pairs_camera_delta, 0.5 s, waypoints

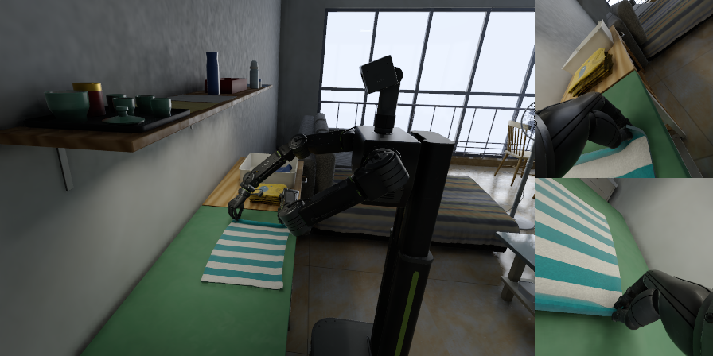R -152 198 1447, -9 96 28, -68 15 -72, 0, tips 13 26 105, 18 40 105, 4 36 104, -10 38 102, -23 40 92. L 95 216 1413, -2 95 32, 10 32 -94, 0, tips 10 -33 104, 18 -39 105, 2 -46 107, -11 -37 101, -23 -40 92. Base. Camera 1500, 2 -94 -35

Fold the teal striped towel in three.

R: position x=-7 y=-30 z=-41 rotation rx=+1.3 ry=-0.7 rz=+0.5 grip=+1 thumb thumb_x=+7 thumb_y=+45 thumb_z=-29 index index_x=-4 index_y=-25 index_z=-15 middle middle_x=+1 middle_y=-10 middle_z=-6 ring ring_x=+0 ring_y=+0 ring_z=+0 little little_x=+0 little_y=+0 little_z=+0 | L: position x=-4 y=-28 z=-41 rotation rx=+0.3 ry=-0.4 rz=-0.5 thumb thumb_x=+9 thumb_y=-41 thumb_z=-30 index index_x=-4 index_y=+24 index_z=-16 middle middle_x=+3 middle_y=+17 middle_z=-10 ring ring_x=+2 ring_y=+5 ring_z=-3 little little_x=+0 little_y=+0 little_z=+0 | base forward=+0 left=+0 turn_left=+0.0
